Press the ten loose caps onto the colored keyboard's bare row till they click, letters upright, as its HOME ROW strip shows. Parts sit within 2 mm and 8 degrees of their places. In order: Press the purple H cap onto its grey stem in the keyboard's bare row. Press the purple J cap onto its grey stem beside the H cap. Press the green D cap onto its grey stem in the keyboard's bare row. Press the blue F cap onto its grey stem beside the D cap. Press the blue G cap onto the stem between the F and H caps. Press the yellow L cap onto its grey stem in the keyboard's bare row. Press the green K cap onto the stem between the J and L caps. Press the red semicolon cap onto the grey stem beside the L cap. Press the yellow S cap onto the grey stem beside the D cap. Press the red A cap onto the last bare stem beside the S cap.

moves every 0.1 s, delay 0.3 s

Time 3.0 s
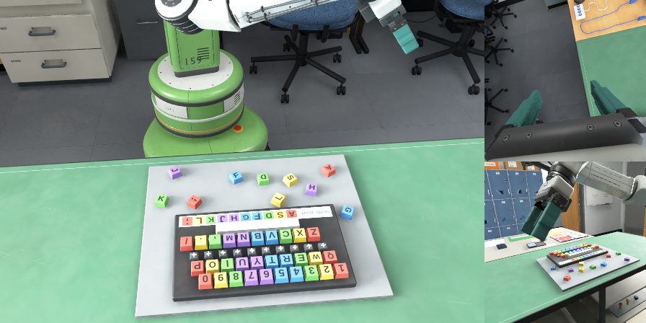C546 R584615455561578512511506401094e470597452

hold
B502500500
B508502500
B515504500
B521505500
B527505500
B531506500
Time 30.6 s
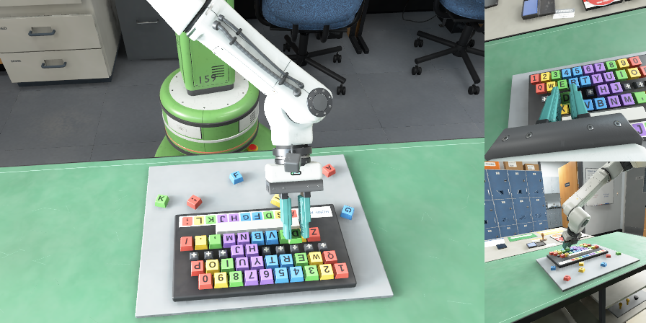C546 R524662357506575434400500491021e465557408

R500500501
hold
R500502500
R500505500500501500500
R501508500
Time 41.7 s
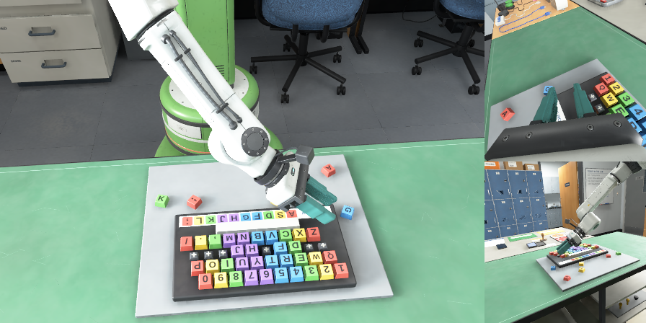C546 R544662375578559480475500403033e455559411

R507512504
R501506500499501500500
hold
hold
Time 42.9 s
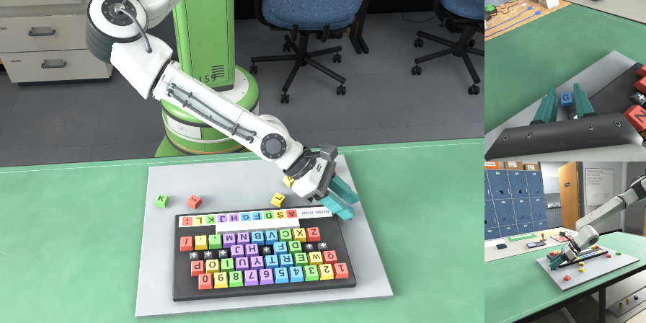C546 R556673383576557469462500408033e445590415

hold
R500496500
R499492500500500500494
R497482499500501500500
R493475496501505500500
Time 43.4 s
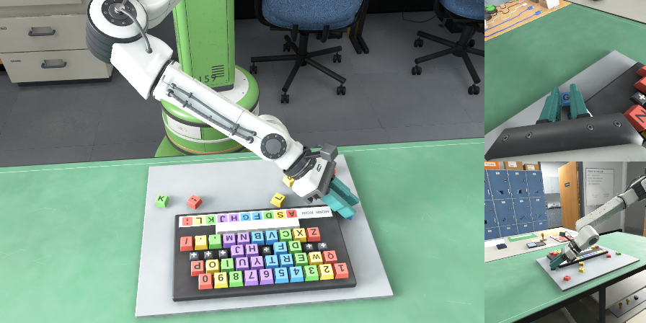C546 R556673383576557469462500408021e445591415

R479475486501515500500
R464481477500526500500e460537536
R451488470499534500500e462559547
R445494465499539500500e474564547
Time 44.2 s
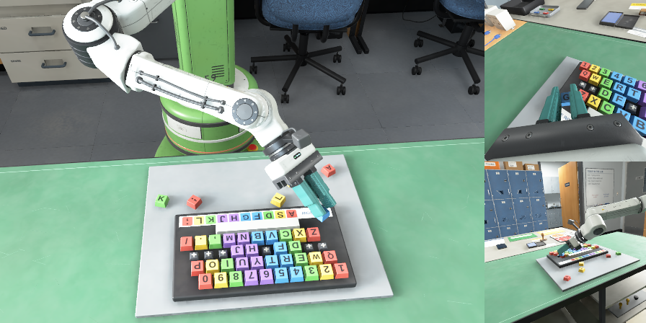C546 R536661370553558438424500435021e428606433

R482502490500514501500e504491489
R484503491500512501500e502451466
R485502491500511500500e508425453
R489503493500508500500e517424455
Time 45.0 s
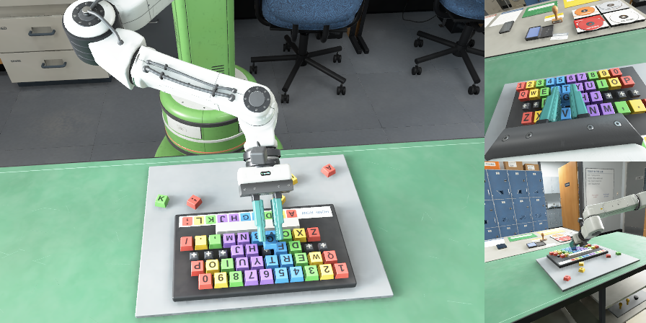C546 R512662356509557419401500489021e432595425

hold
R506511506501499500500e531463476
R502512503501500500500e567424459
R499504498e578424464
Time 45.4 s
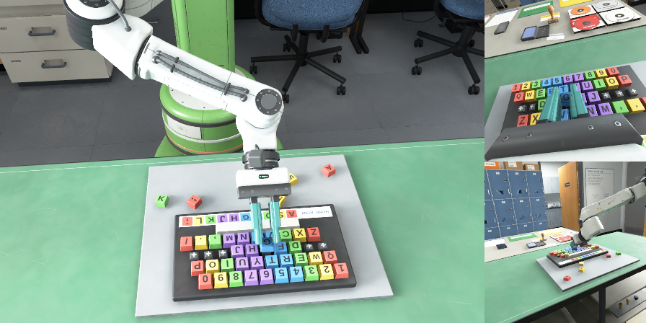C546 R511663355507558419400500491021e436587421

R498503497501501500510e567450479
R499501497500501500506e542474490
hold
hold
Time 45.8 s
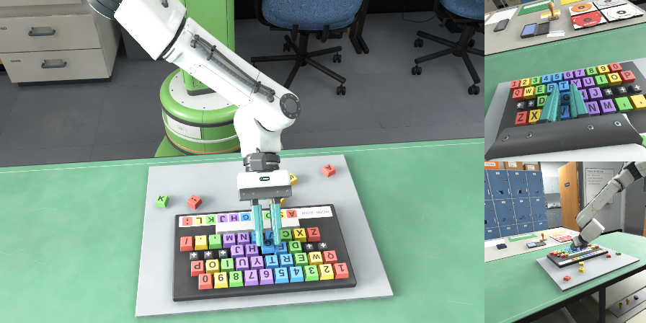C546 R511666356508558419400500491021e456565409

hold
R500498501
R500497501500500500483
Re495501501
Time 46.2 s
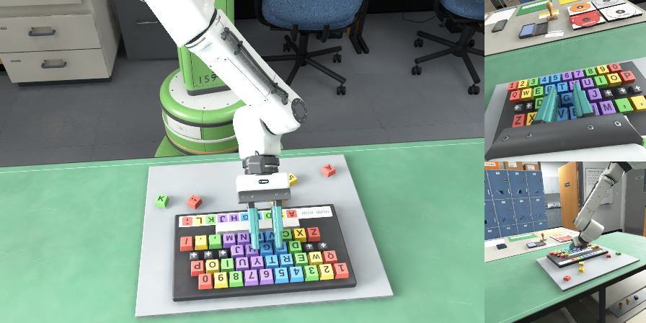C546 R511666355507558419400500491031e467559407

R500499500
hold
hold
R500502500e508499498
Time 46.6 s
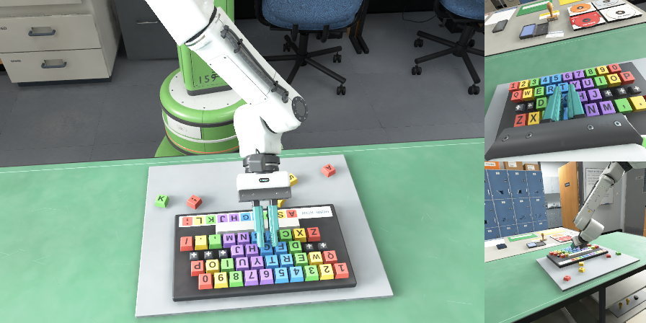C546 R511666355507558419400500491009e466558407

R500505500e518497496
R501506501e526495495
R500506502501500501500e528492496
Re522495497
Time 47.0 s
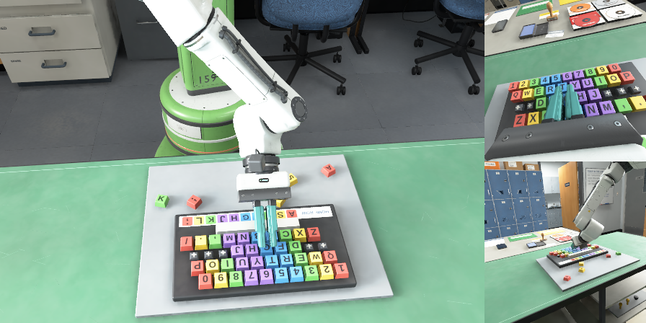C546 R511666355507558419400500491009e466558407

hold
hold
hold
R500501503501501500500
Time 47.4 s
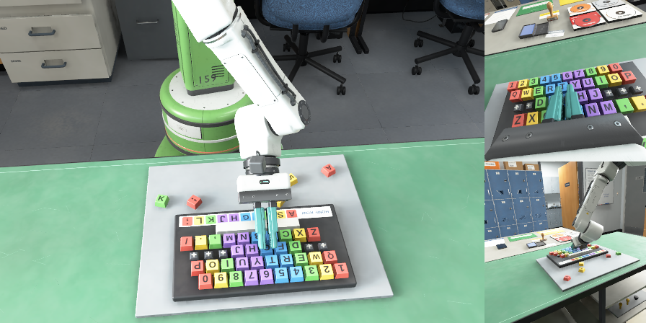C546 R511667355507557418400500491009e476555406

R500496507501503499524e491499502
R504488520501511499500e486504502
R507482537501521500500e485514500
R512488554502530500500e497534494
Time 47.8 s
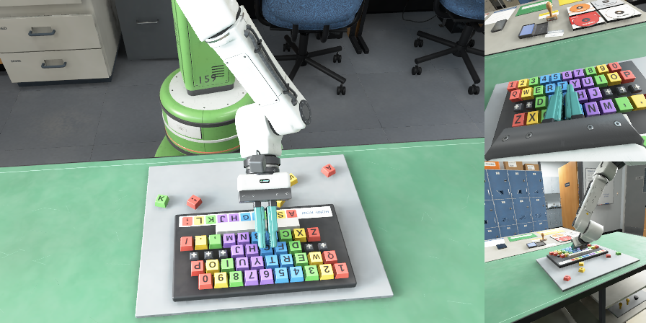C546 R511667356506557418400500492009e477555406

R512498563502536500500
R511511560502534500500
R509519548501527500500e538543492
R505519528500517500500
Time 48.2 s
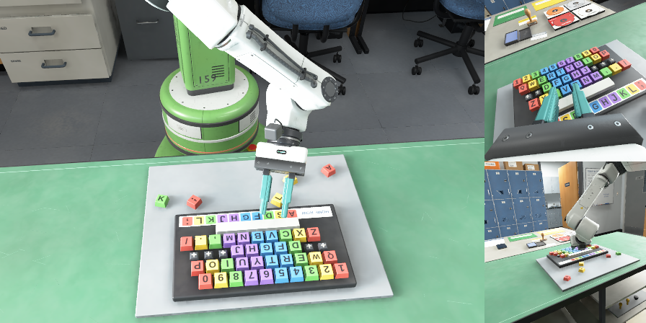C546 R514661373480559422403501525033e472561405

R503513512
R500507503
hold
hold
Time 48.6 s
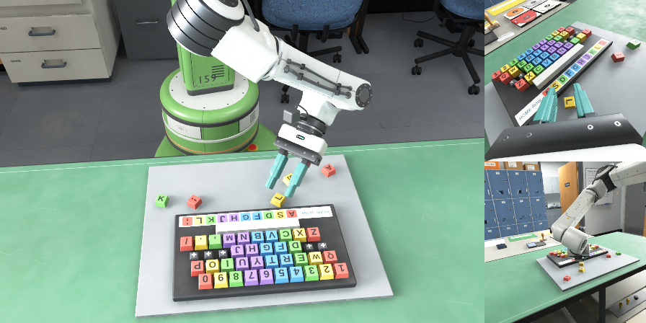C546 R517668389456560433417500555033e485578402

hold
R499507501
R499514501500501500482
R500512501
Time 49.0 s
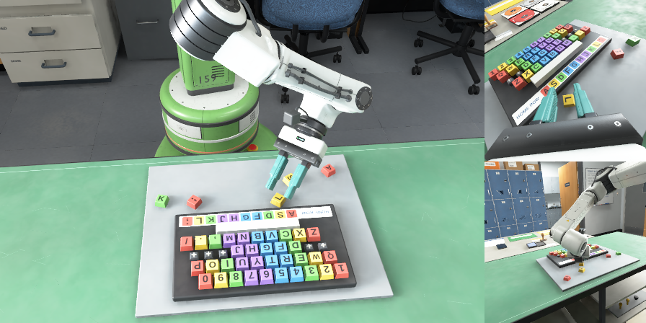C546 R517669390456560434417500555033e486580402

hold
hold
hold
hold
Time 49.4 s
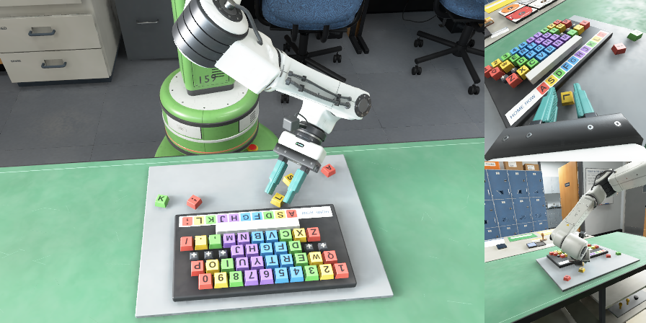C546 R517673390455560434417500556033e486583402

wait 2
R500499500500500500494
R500496500
R499491500500498500500
R496481495502492499500
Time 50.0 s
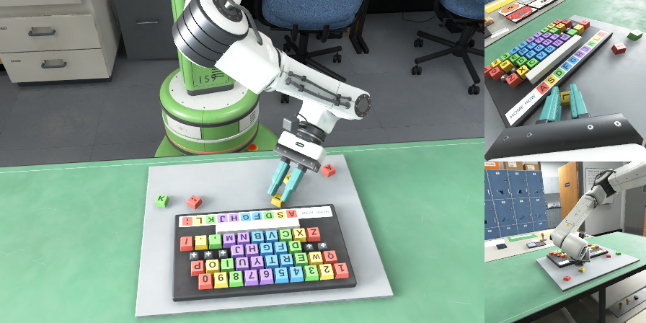C546 R517673390455560434417500556021e486583402

R492472490504484498500
R486471482507473497500
R482477477510464497500
R480486476510459498500e425449531
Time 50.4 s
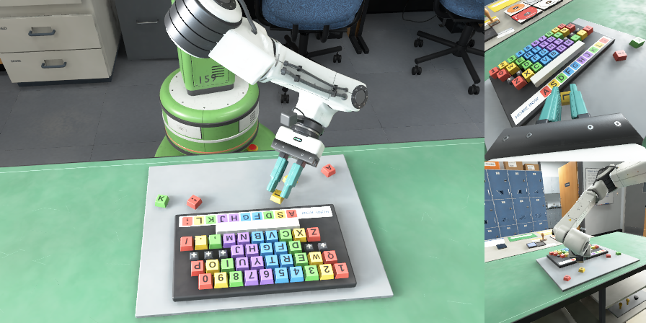C546 R516668389461562432413500550021e484579402

R482494478509458499500e420471538
R482499478507459500500e425486541
R483500478504460500500e442490538
R483500479502461500500e462490530
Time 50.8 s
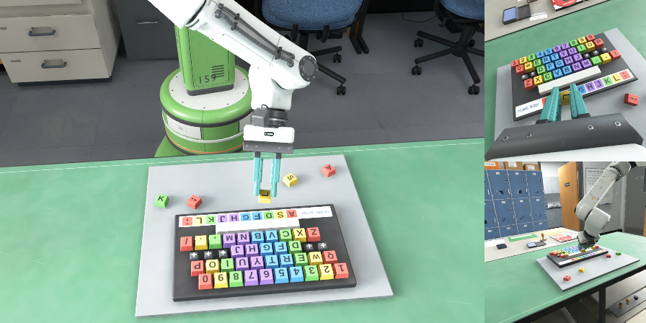C546 R509660380499572430400499501021e460556410

R482500480500461499500e481488519
R482499479498461498500
R481498479497461496500
R481499480497461495500
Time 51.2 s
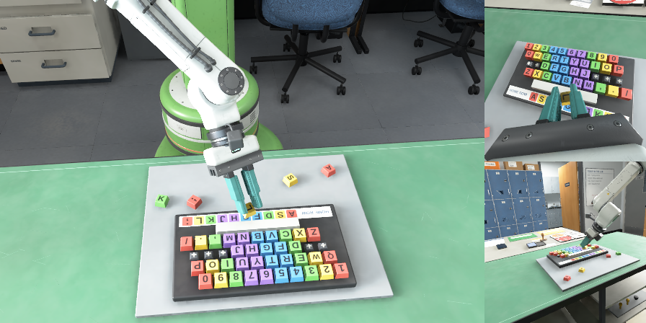C546 R502660371535576445415500447021e436550424

R480500482497462493500
R480500484497463492500
R482501486498467492500
R486503487499472492500
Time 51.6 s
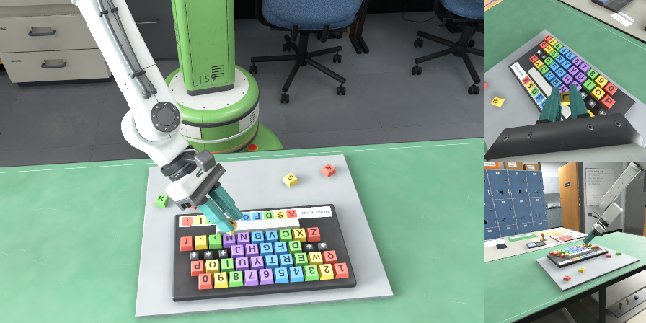C546 R494659362564571470457500410021e437548425

R489506490500478493500
R493508495500487496500
R498507498500495498500
hold
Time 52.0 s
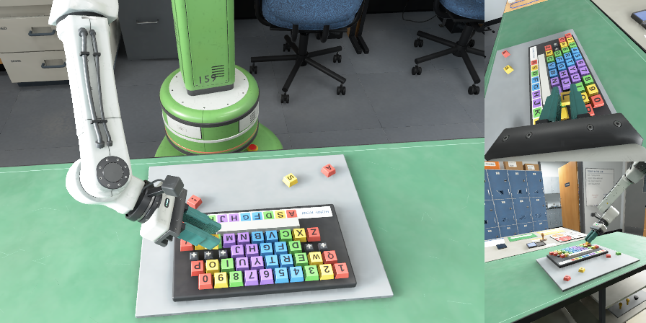C546 R487661356578562500501500400021e443563416

hold
hold
hold
hold
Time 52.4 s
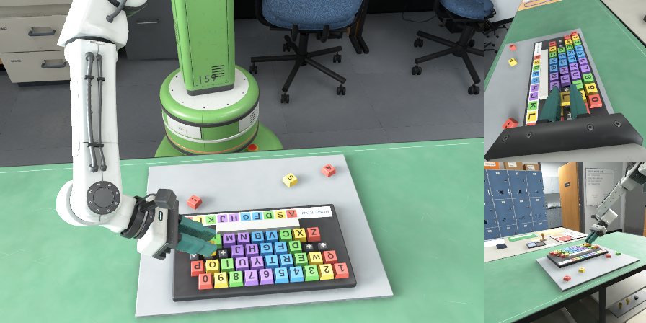C546 R486663355580560507509500400021e448571413

hold
hold
R499500500
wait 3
R500503500
R501507499500500499500
R501508500
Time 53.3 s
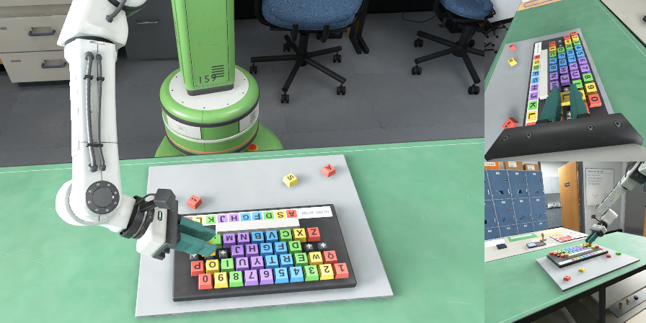C546 R486663355580560507508500400021e448571413

R501506500500501500510
R500502500499501500506
hold
hold
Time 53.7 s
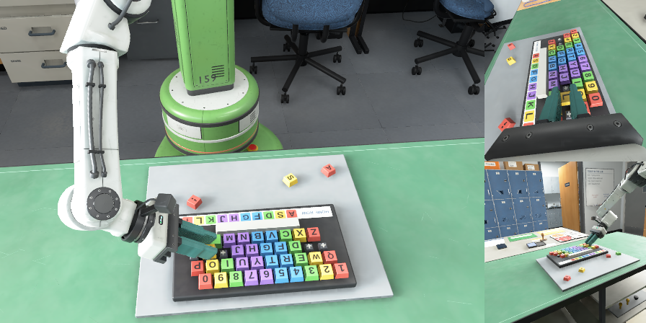C546 R486666355580559507508500400021e448574412

hold
hold
hold
R500498500
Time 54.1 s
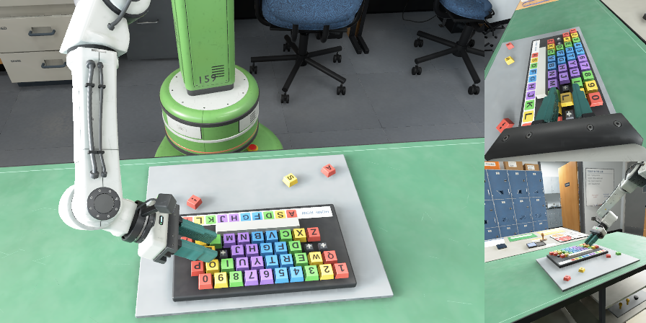C546 R486666355581559506508499400031e448574413

R500497500500500500479
hold
hold
hold
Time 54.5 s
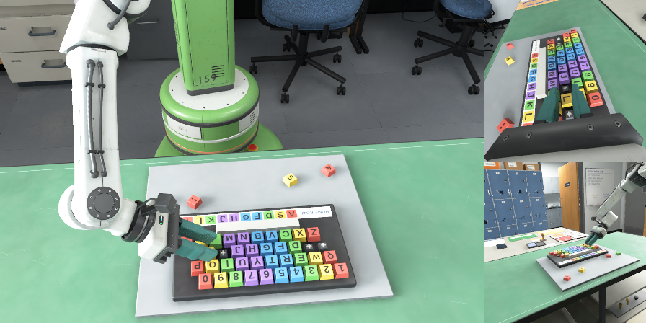C546 R486666355581559506508499400027e448574413

hold
R500502500
R500504500
R500504501
hold
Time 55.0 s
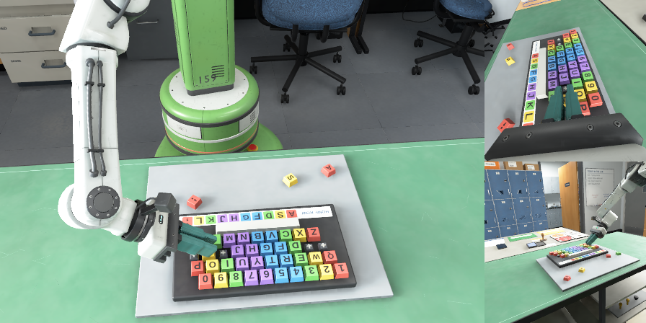C546 R486665355581559506508499400009e448574413

hold
hold
R500503501
R500505501
R500505501
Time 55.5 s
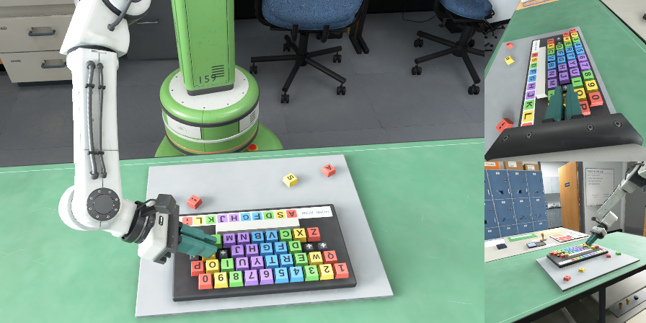C546 R486666355581559506508499400009e448575413

hold
hold
R501500501
R499494503501500501524
R494485509500502500500
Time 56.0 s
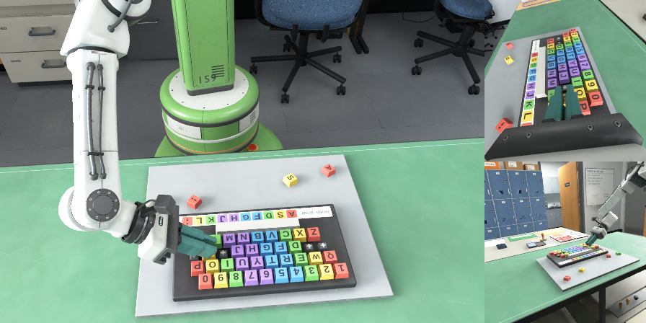C546 R486667355581558505508499400009e448575413

R486479517500504500500
R474484533500507500500
R465493547500509500500
R458499556500512500500
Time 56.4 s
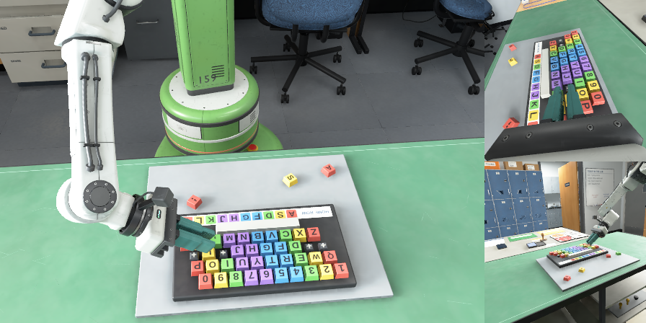C546 R485664356581559505507499400013e446571414

R458503556501512499500e453483548
R463512549501510499500e459498544
R471519539500507500500e469510533
R484519523500504500500
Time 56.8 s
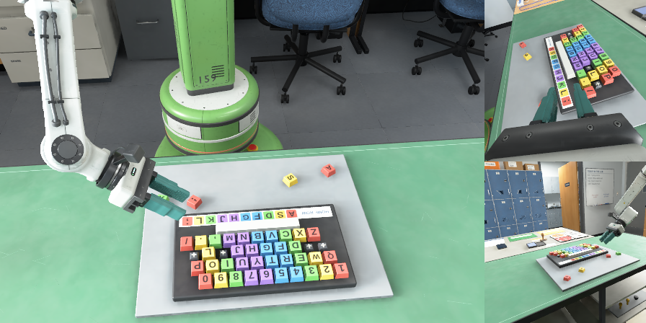C546 R469660377580559492491499400033e430558427

R493514510
R499508502
hold
hold
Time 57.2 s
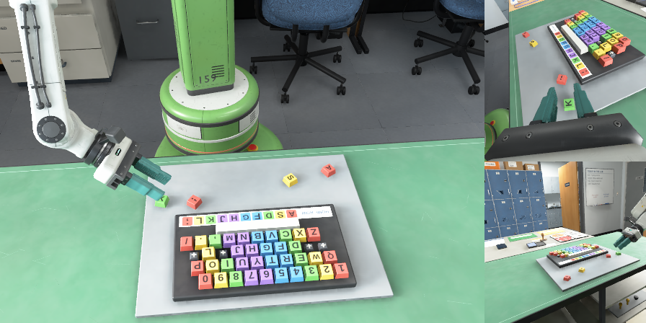C546 R459666390580558485482499402033e417559441

hold
hold
hold
R501499499
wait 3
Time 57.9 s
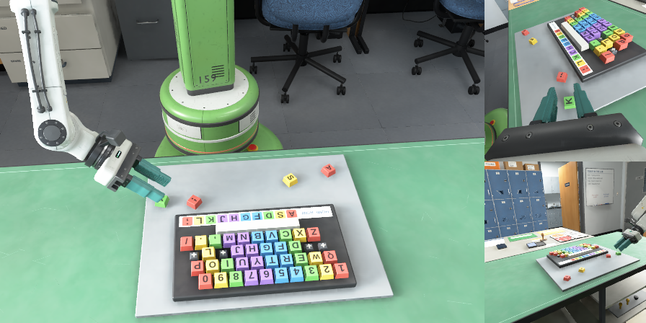C546 R459668391580559485482500402033e417561441

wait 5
R498504500500502497500
R496509499499503495500
hold
R499502500
hold
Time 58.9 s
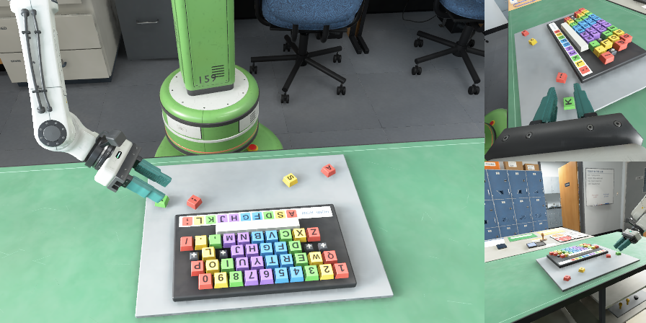C546 R459668390580558485482500402033e416562441

hold
hold
R500504500
R500508500501499499482
R500507500
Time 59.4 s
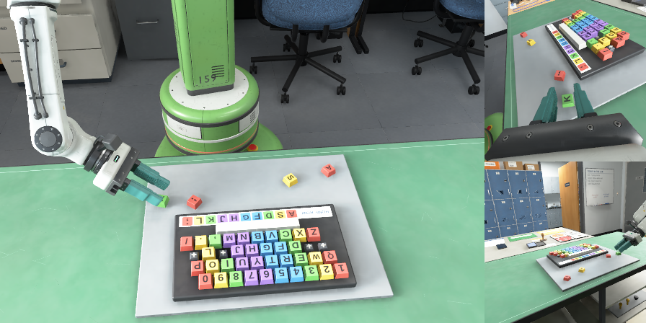C546 R458671390582555482479500402033e415566442

R500503500500500500500
hold
hold
R500499500
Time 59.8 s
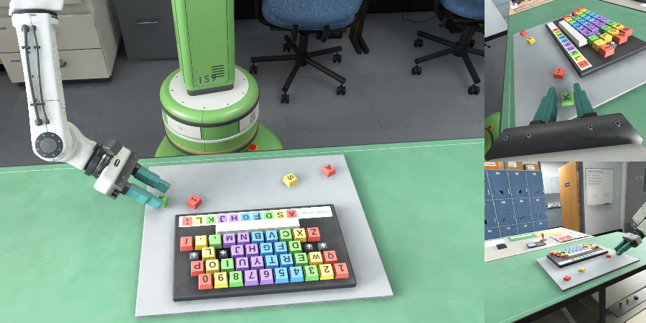C546 R458673390582554484480501402033e415568441

R500498500
R500495500
R501490499500502500493
R505479494500511502504
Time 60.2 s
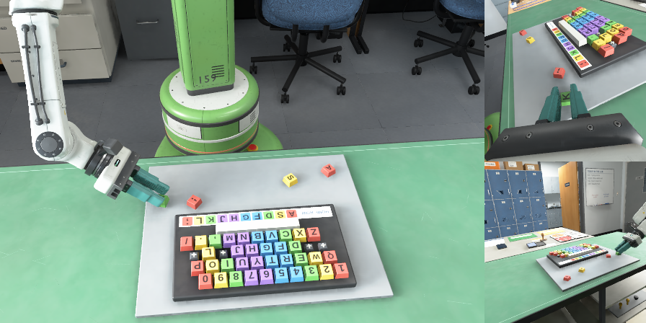C546 R458673390582555483480500402021e415568441

R509472489501521505500
R513475483503532507500e495462521
R515484480505539507500e491477525
R514492482505537505500e488496523
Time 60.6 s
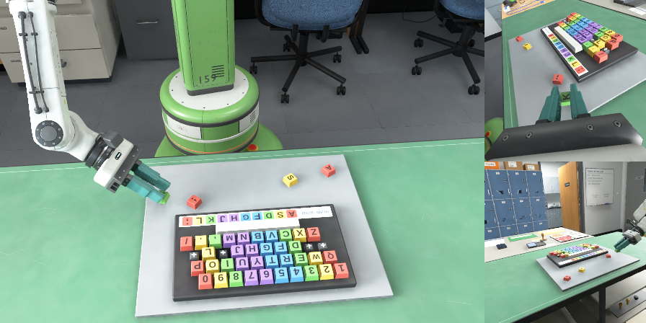C546 R459669389580555478474500404021e415563443

R511498486504531504500
R510501487503528504500
R510501488504527503500e473566540
R509500488503527502500
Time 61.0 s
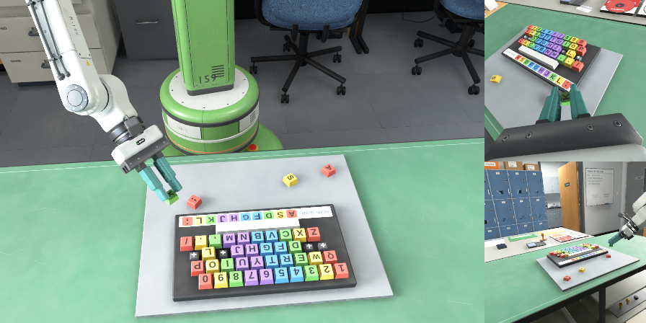C546 R465661381552565445427501432021e412553452

R508499487503528501500e496559509
R507499485502531501500e509536481
R510500482501536502500e520522455
R512501482501541501500e532517438
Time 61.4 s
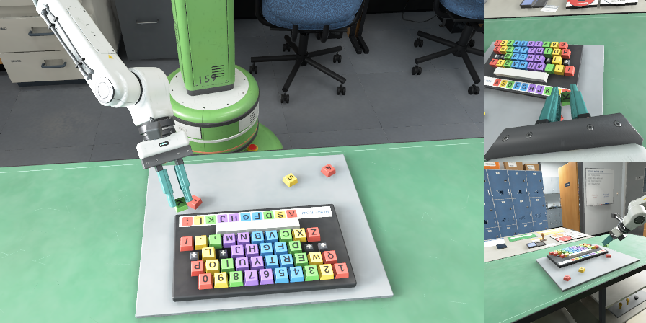C546 R469662377530569434409501460021e403577466

R514498480499544501500e544516429
R515499480497546502500e555528431
R516500481496547504500e566521430
R517501483495547505500e577501429
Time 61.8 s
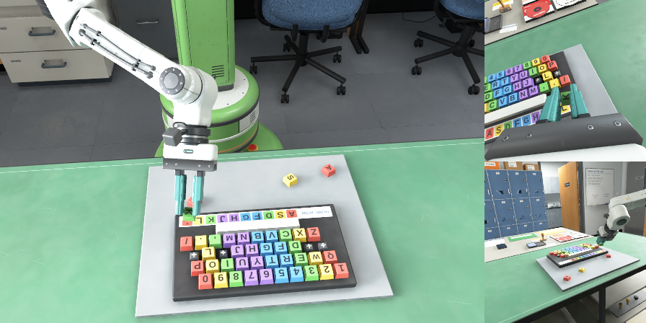C546 R474661369489572431401501517021e410589451

R518500483494546507500e584488435
R518498483495545508500e587492448
R517497485496540508500e580495463
R516498487497535508500e570503477
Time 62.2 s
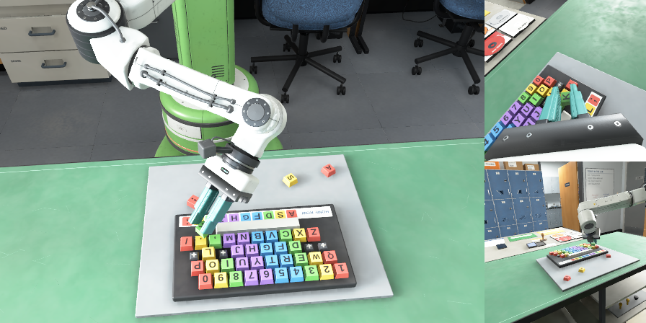C546 R480662362445567450433500574021e435595423

R512500491498525506500e553507487
R507506495499514503500e533506494
R501505497499506501500
hold
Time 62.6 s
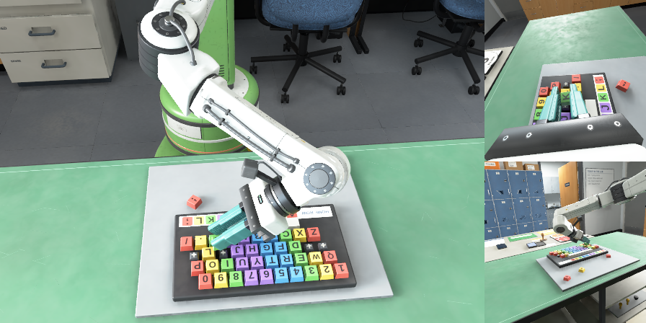C546 R487661356419557486483499598021e468593406

hold
hold
R500504500
R501508501500500501500e507500499
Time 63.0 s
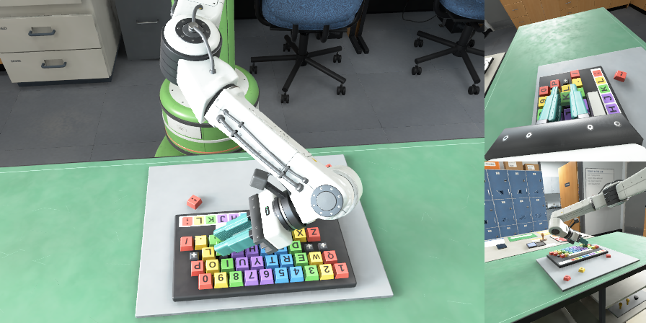C546 R488663355417555493491500600021e477595405

R501508501e507499499
R501505500500500500510e505498499
R500503500500500500506
hold
